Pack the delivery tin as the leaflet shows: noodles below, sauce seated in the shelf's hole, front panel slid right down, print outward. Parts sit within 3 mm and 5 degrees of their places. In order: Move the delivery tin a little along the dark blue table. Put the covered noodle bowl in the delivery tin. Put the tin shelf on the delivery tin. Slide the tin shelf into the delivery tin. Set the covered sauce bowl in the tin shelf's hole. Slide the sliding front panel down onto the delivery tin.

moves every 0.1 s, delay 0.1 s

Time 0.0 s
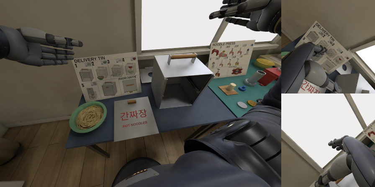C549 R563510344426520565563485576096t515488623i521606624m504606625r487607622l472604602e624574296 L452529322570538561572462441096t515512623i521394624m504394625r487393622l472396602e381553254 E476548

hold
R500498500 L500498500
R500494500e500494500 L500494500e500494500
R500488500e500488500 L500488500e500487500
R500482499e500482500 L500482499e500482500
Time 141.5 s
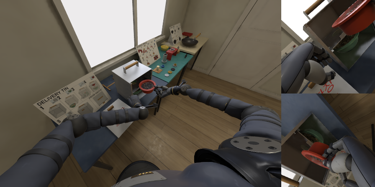C549 R531628382413492549493600504000t516542624i525556625m507557625r490543556l478542551e619584295 L492647358484590540535543417022t515472624i521434625m504435625r487435621l473433609e436595288 E484548

hold
hold
hold
R494499505
R488498511
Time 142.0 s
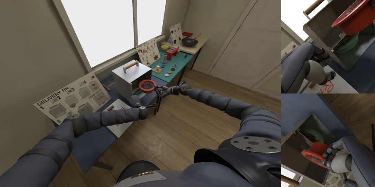C549 R530628383413492549493600504000t516542624i525557625m507557625r490543556l478542551e618585296 L492647358484590540535543417022t515472624i521434625m504435625r487435621l473433609e436595288 E484548

R481498517
R477498522
R475498524
R475497524i497489496m498487494
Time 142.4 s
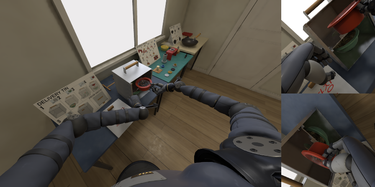C549 R521628392413491549492600504000t516542624i525557625m507557625r490543556l478542551e610589303 L492647358484590540535543417022t515472624i521434625m504435625r487435621l473433609e436595288 E484548

R475497524
R476497524
R477499523
R478500521i497488496m499488495
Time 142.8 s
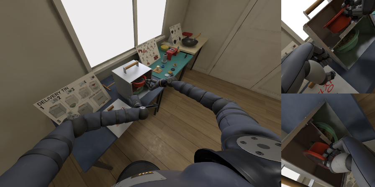C549 R510628402413491549492600504000t516542624i524557625m506557625r490543556l478542551e597592312 L492647358484590540535543417022t515472624i521434625m504435625r487435621l473433609e436595288 E484548

R479502519
R480503518
R482503516500501500500t504532482i498487495
R483501515499501499500
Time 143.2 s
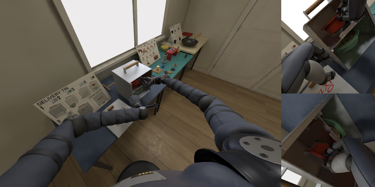C549 R501629411413492549493600504000t516542624i524557626m506557625r490543556l478542551e584594317 L492647358484590540535543417022t515472624i521434625m504435625r487435621l473433609e436595288 E484548

R485501512498500496500
R487498510497500494500
R493497506
R498498501500500499500
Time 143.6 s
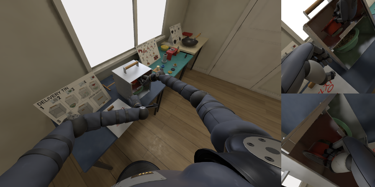C549 R496630415413499549499600501000t516542624i525557626m506557625r490543556l478542551e576590322 L492647358484590540535543417022t515472624i521434625m504435625r487435621l473433609e436595288 E484548

hold
hold
hold
hold
R499498499
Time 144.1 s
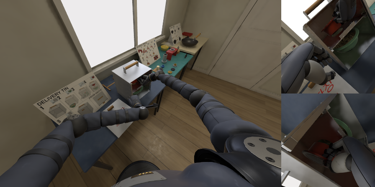C549 R496630415413500549500600501000t516542624i525557626m506557626r490543556l478542551e576590322 L492647358484590540535543417022t515472624i521434625m504435625r487435621l473433609e436595288 E484548

R499498499
hold
hold
R499502500
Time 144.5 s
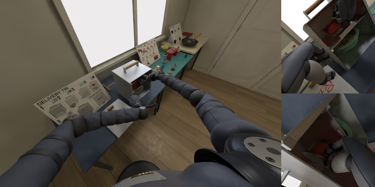C549 R496630415413500549500600501000t516542624i525557626m506557626r490543556l478542551e576590322 L492647358484590540535543417022t515472624i521434625m504435625r487435621l473433609e436595288 E484548

R499506501500500500500
R500506500499500497500
R501504499497500494500
R503503498497501492500
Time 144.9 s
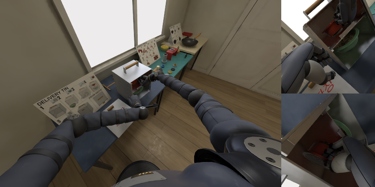C549 R496632415413505549505600498000t516543624i525557626m506557625r490543556l478542551e574589323 L492647358484590540535543417022t515472624i521434625m504435625r487435621l473433609e436595288 E484548

R504504498497501492500
R504504499496500492500
R503504498495500491500
R502504499496500491500t504530483i496486494
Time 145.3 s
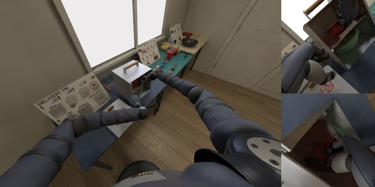C549 R498635415415519549518598493000t516544623i526558626m506558626r490543556l478542551e573585325 L492647358484590540535543417022t515472624i521434625m504435625r487435621l473433609e436595288 E484548

R502504499497500492500t504529484m499486493
R501502499498500495500
R500500499499500498500t504528485i496484494
hold
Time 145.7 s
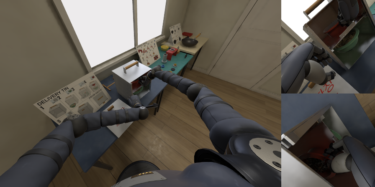C549 R498636414416527548526596490000t516545623i525559626m505558626r490543556l478542551e572583326 L492647358484590540535543417022t515472624i521434625m504435625r487435621l473433609e436595288 E484548

hold
hold
R500500500499500499500t503521489i497487495m501489495
R500500500498500499500t501507497i499496498m500496498
R500500500498500499500t500499500i500501500m499501500
